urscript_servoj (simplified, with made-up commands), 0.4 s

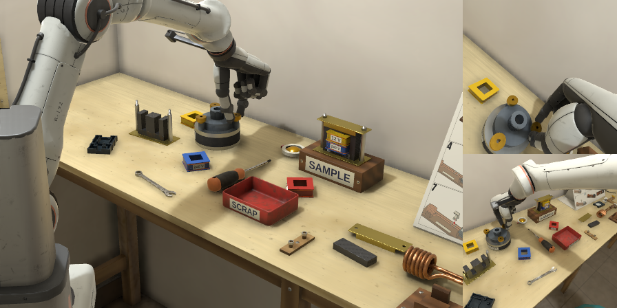R joints 36 26 86 -15 36 -1, 643 -421 86, -1 -1 -100, 76 -66 0, 7, tips 22 47 177, 22 88 178, 9 62 96, -14 57 86, -30 57 77. Torso joints 371. Base. Camera -1066 -262 799, 90 -8 -43, -8 -100 1
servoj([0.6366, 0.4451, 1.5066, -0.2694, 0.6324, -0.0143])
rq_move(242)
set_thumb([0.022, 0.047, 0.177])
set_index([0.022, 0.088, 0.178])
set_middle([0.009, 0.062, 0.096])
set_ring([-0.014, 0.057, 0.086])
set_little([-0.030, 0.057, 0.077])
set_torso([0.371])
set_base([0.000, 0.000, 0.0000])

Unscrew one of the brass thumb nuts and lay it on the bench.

servoj([0.7235, 0.4885, 1.4404, 0.2006, 0.7377, -0.8256])
rq_move(255)
set_thumb([0.022, 0.059, 0.173])
set_index([0.023, 0.078, 0.175])
set_middle([0.009, 0.062, 0.091])
set_ring([-0.014, 0.059, 0.081])
set_little([-0.030, 0.059, 0.073])
set_base([0.000, 0.000, 0.0004])
